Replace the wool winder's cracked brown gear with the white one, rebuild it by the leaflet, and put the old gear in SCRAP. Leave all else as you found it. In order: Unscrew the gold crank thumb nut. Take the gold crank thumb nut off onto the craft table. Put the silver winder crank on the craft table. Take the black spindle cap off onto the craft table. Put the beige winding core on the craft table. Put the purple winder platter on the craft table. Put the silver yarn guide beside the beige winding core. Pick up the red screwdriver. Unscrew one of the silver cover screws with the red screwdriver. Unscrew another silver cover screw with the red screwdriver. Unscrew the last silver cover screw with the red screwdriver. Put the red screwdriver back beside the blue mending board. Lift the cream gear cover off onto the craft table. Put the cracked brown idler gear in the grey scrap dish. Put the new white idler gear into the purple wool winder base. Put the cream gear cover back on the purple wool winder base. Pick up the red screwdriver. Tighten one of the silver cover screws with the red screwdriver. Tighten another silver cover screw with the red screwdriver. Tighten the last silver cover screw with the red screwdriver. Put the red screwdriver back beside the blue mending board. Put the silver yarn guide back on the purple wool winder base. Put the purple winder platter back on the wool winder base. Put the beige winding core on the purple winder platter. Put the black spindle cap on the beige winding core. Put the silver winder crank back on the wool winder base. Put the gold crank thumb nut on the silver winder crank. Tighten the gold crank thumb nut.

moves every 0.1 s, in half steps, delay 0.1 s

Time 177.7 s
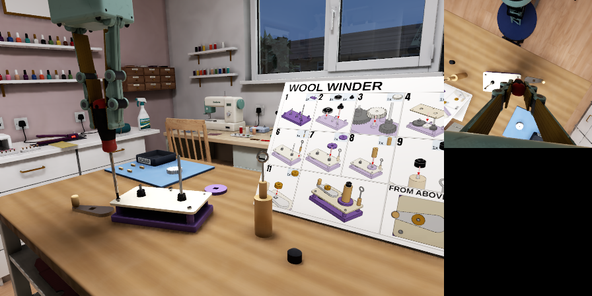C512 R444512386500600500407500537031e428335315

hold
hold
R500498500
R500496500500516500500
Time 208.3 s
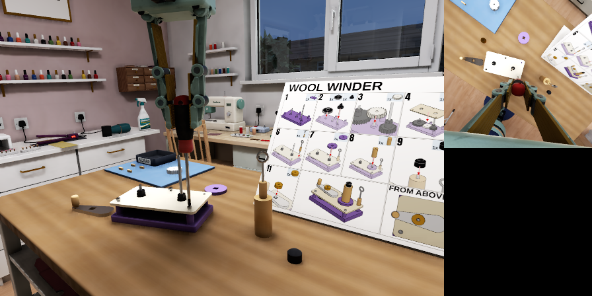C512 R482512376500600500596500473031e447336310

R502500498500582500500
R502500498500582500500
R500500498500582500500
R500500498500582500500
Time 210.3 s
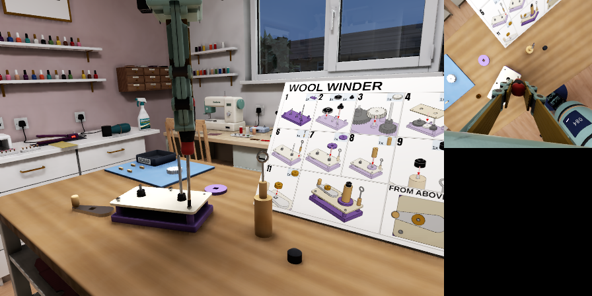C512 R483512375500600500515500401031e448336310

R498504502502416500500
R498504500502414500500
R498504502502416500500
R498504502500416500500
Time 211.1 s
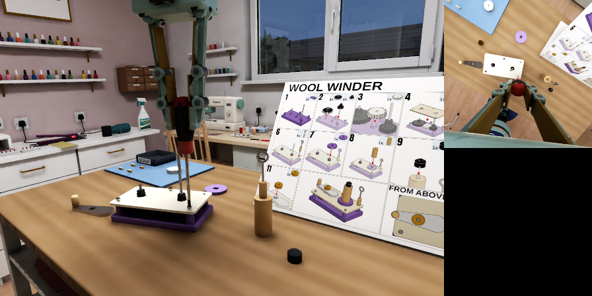C512 R482512376500600500598500480031e447336311

R498504500500416500500
R498504498500416500500
R498504498502416500500
R498504498500416500500
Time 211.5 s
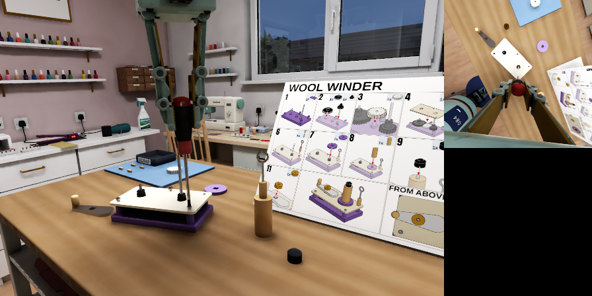C512 R482512376500600500592500540031e447336310

R498504500500416500500
R498504500500416500500
R498504498500414500500
R500504498500414500500
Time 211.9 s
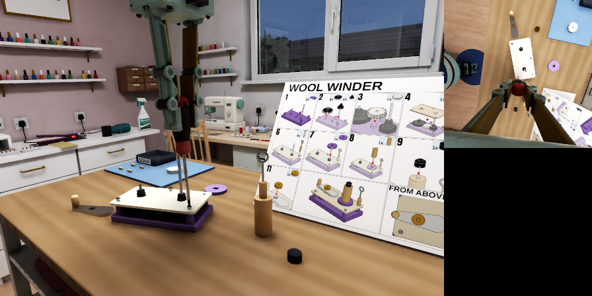C512 R481512375500600500552500585031e447336310

R500504498500416500500
R500504498500416500500
R500504498500416500500
R500504498502416500500
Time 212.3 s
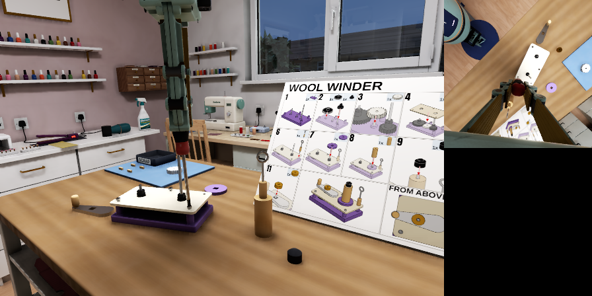C512 R481512375500600500493500600031e447336310

R502504498500416500500
R502504500500416500500
R502504500500416500500
R500504500502432500500
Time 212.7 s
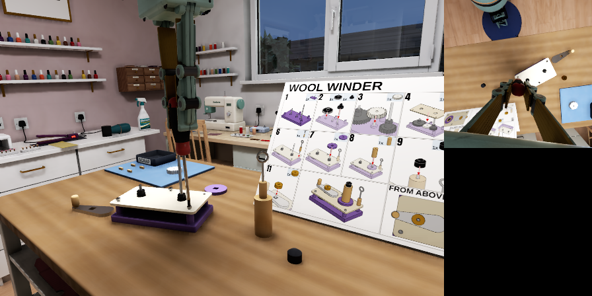C512 R481512374499600499437500578031e447336310

R500504500502462500500
hold
hold
hold
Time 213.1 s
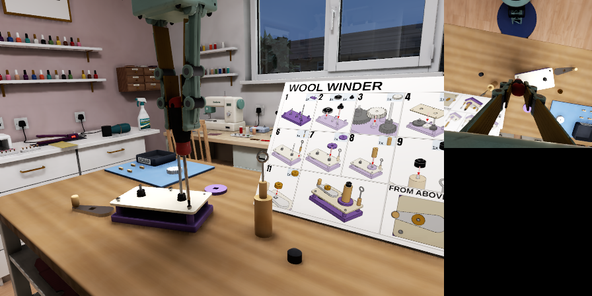C512 R482512374500600499421500561031e447336310

R498500500
R500496500502504500500
R500496502502534500500
R500496502500566500500
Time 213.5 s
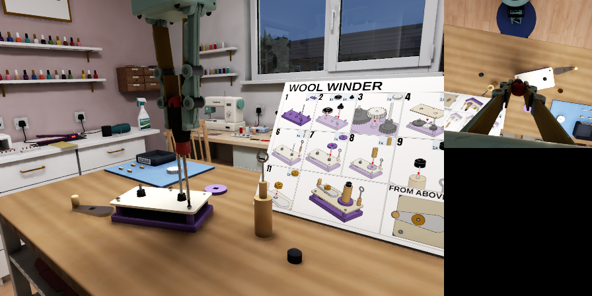C512 R481512374500600500423500564031e447335309

R498498502500580500500
R498500502500582500500
R498500502500582500500
R498500502500582500500
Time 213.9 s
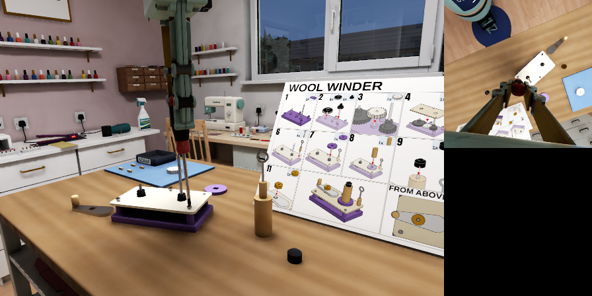C512 R481512375500600500472500596031e447335309

R500498502500582500500
R500500502500582500500
R500500502500582500500
R500500502500582500500
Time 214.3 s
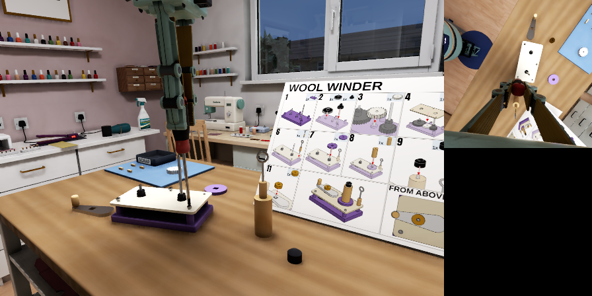C512 R481512375500600500532500595031e447335309

R500498502500580500500
R502500502500580500500
R502500502500582500500
R502500502500584500500
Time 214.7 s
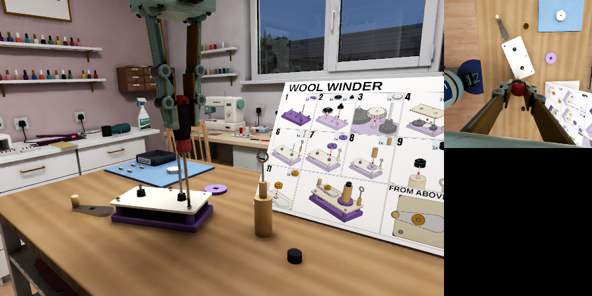C512 R481512375500600500580500560031e447335310

R502500502500582500500
R502500500500582500500
R502500500500582500500
R502498500500582500500
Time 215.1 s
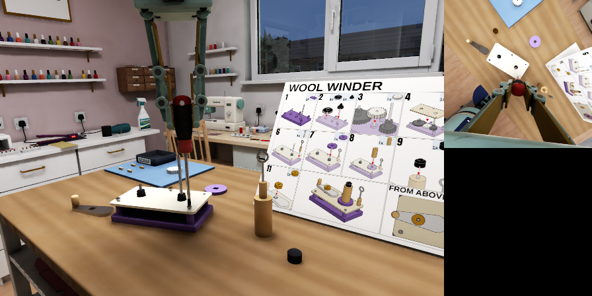C512 R482512376500600500600500503031e447336310

R502500500500582500500
R502500500500582500500
R502500500500582500500
R502498498500582500500
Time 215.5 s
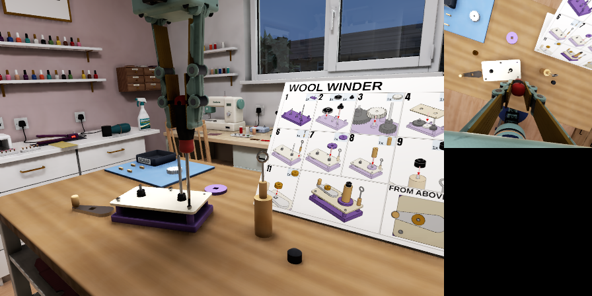C512 R482512376500600500583500445031e447336310

R502500498500582500500
R500500498500582500500
R500500498500582500500
R500500498500582500500
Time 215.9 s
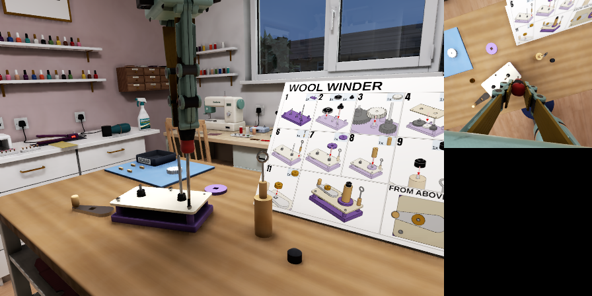C512 R483512375500600500537500407031e447336310

R502500498500582500500
R502500498500582500500
R500498498500582500500
R498498498500582500500
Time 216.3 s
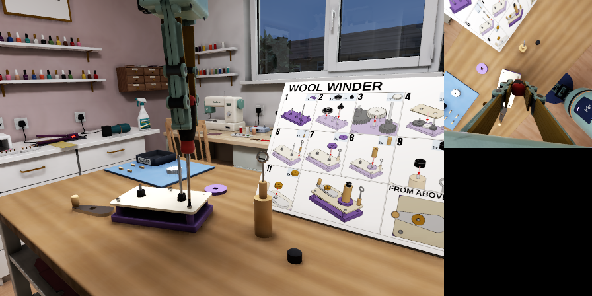C512 R483512375500600500476500403031e447336310

R498500498500572500500
R500504498500542500500
R500508500500504500500
R500506502500460500500
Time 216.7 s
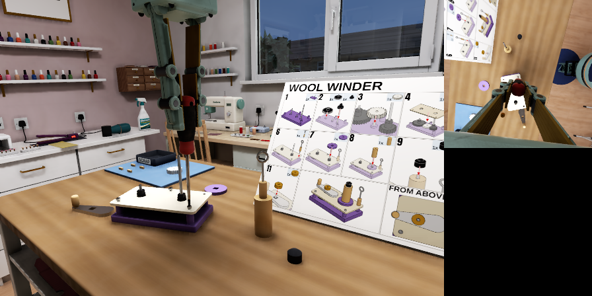C512 R483512374500600500440500420031e447336310

R500504502500430500500
R500504502502418500500
R500504502502416502500
R500504502500416500500
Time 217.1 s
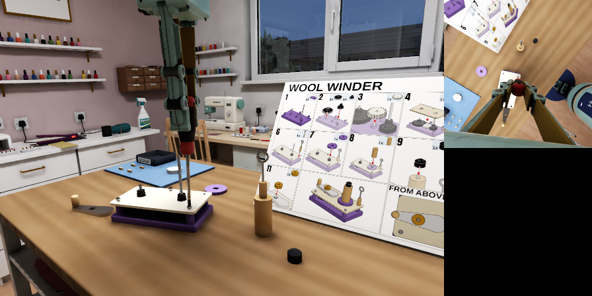C512 R483512375500600500484500401031e447336310

R500504504500416500500
R500504502500416500500
R500504502502416500500
R498504502502416500500
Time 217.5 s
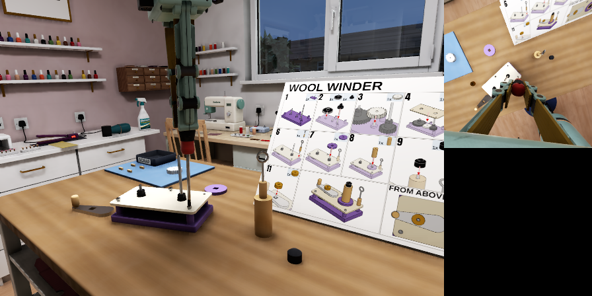C512 R483512375500600499544500410031e448336310

R498504502502416500500
R498504502500416500500
R498504502502416500500
R496504500502416500500
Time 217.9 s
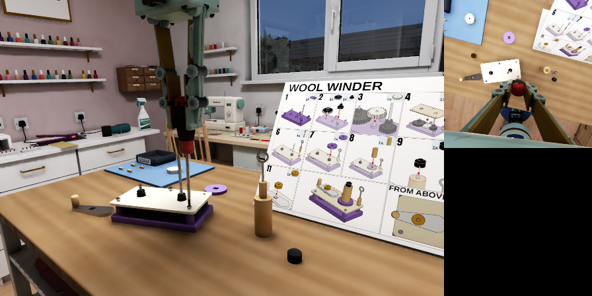C512 R482512376500600499587500451031e448336311

R496504500502416500500
R498504500502416500500
R498504500500416500500
R498502500500416500500
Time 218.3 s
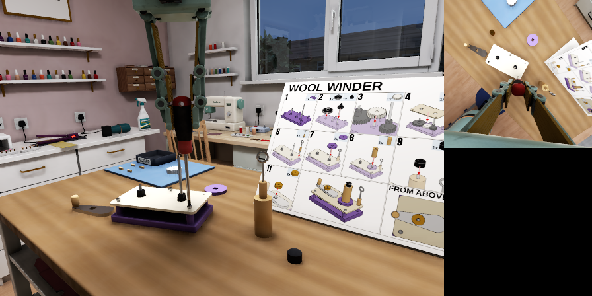C512 R482512376500600500599500511031e447336310

R498502500500416500500
R498502498502414500500
R498502498502416500500
R498502498500418500500
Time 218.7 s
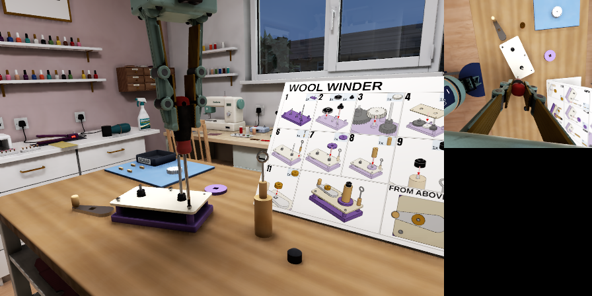C512 R481512375500600500575500566031e447336310

R498502500500416500500
R500502500500416500500
R500502498500416500500
R500502498500418500500
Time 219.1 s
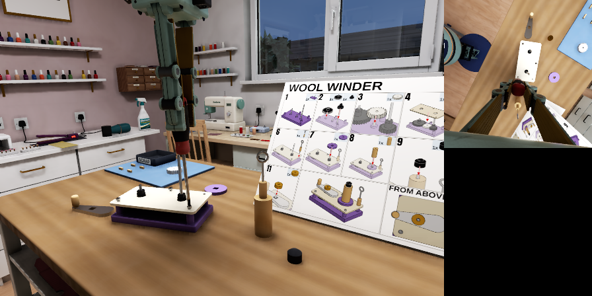C512 R481512375500600500523500597031e447336310

R502502498500418500500
R502502498502418500500
R502502498500416500500
R502502500500416500500
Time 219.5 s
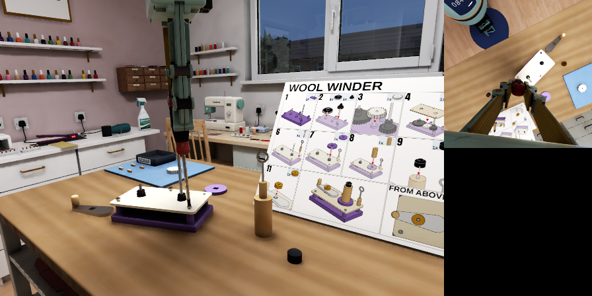C512 R481512374499600500463500593031e447335310

R502502500500416500500
R502502500502432500500
R500502500502464500500
hold
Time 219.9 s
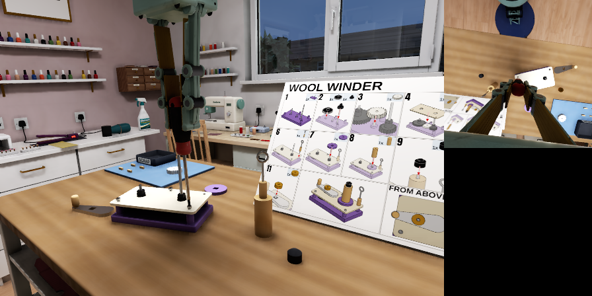C512 R482512374500600500421500561031e447336310

hold
hold
R500500500
R500496500502506500500
R498496502502534500500
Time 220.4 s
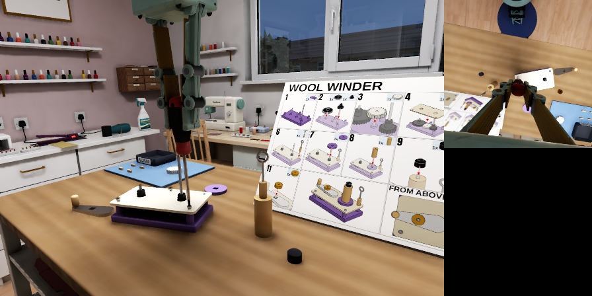C512 R482512374500600499420500560031e447335310

R498496502500566500500
R498498502500582500500
R500500502500582500500
R500500502500580500500
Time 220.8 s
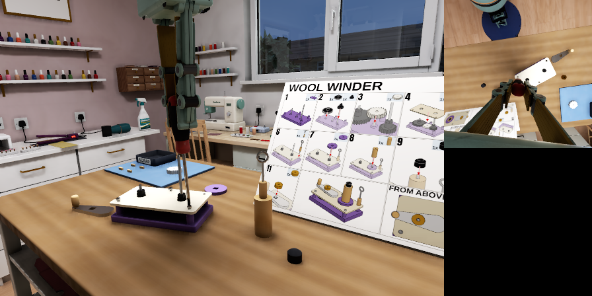C512 R481512374500600500451500587031e446335309

R500500504500582500500
R498500502500582500500
R498500502500582500500
R500500502500582500500
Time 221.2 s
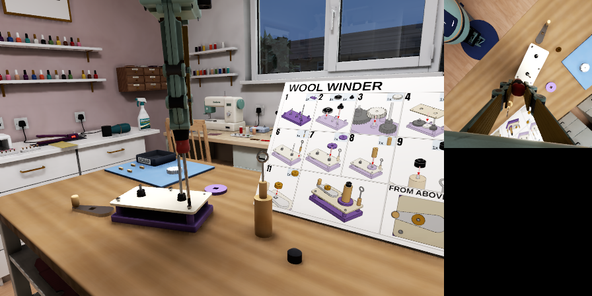C512 R481512375500600500509500600031e447335309

R502498502500582500500
R502500502500582500500
R500500502500582500500
R500500502500582500500
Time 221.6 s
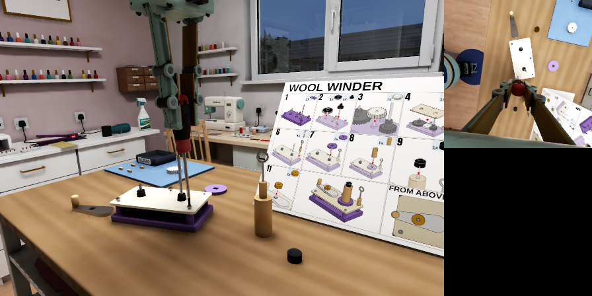C512 R481512375500600500564500576031e447335310

R502498502500582500500
R502500500500582500500
R502500500500582500500
R502500500500582500500
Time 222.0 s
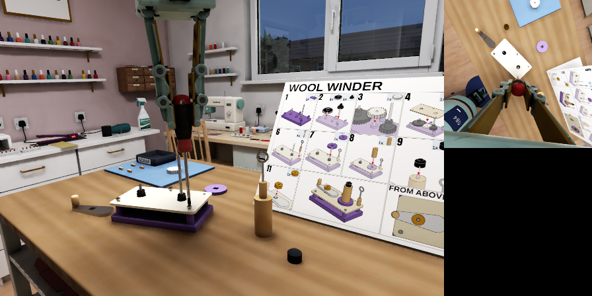C512 R482512376500600500597500526031e447336310

R502498500500582500500
R502500500500582500500
R502500500500582500500
R502500500500582500500
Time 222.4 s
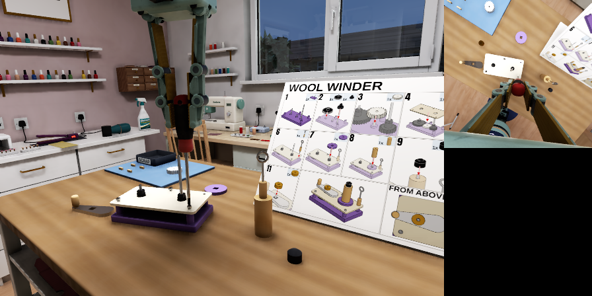C512 R482512376500600500594500466031e447336310

R502500498500582500500
R502500498500584500500
R502500498500582500500
R502498498500582500500
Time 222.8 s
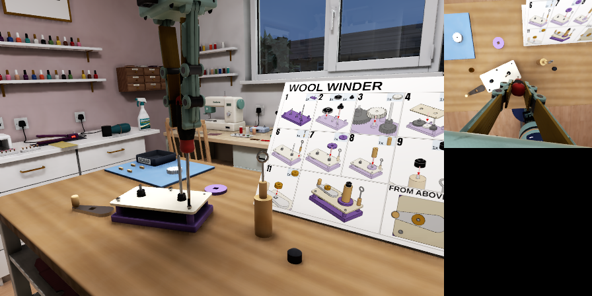C512 R483512375500600500557500418031e447336310

R500498498500582500500
R500500498500582500500
R500500498500582500500
R500500498500582500500
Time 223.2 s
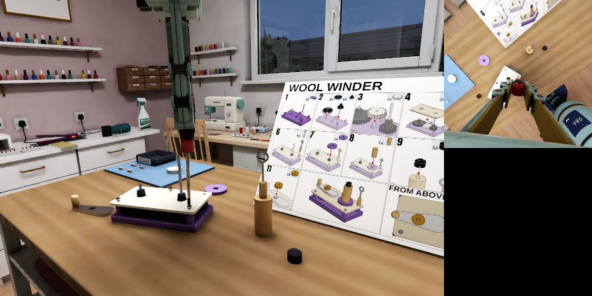C512 R483512375500600500499500400031e447336310

R500500498500582500500
R500500498500572500500
R500504498500542500500
R500506500500504500500
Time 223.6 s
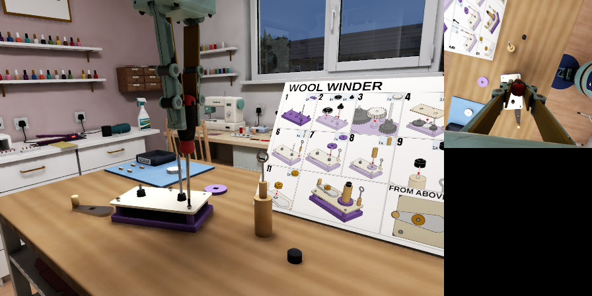C512 R483512375500600500444500417031e447336309

R500506502502460500500
R500504502500430500500
R500504502500418500500
R500504504500416500500
